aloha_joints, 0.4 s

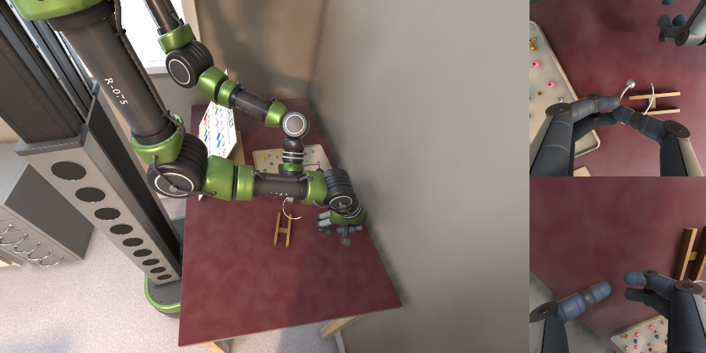R joints 14 2 80 -2 -48 -166, 509 -309 59, -5 14 -99, -91 41 11, 16, tips 0 -17 129, 12 16 130, -12 16 130. L joints -42 16 65 42 -70 82, 432 -182 89, 17 -13 -98, -57 -82 1, 0, tips 0 3 128, 12 -6 131, -12 -6 131. Torso joints 784. Base. Camera 198 -587 732, 19 61 -77, 96 -27 2
[-0.730, 0.282, 1.139, 0.730, -1.213, 1.426, 0.00, 0.000, 0.003, 0.128, 0.012, -0.006, 0.131, -0.012, -0.006, 0.131, 0.236, 0.037, 1.396, -0.029, -0.833, -2.898, 0.12, 0.000, -0.017, 0.129, 0.012, 0.016, 0.130, -0.012, 0.016, 0.130, 0.784, 0.000, 0.000, 0.000]

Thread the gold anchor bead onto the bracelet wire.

[-0.519, 0.295, 1.132, 0.813, -1.385, 0.915, 0.00, 0.000, -0.004, 0.123, 0.012, 0.001, 0.127, -0.012, 0.001, 0.127, 0.236, 0.036, 1.397, -0.029, -0.833, -2.898, 0.13, 0.000, -0.017, 0.129, 0.012, 0.016, 0.131, -0.012, 0.016, 0.131, 0.784, 0.000, 0.000, 0.000]
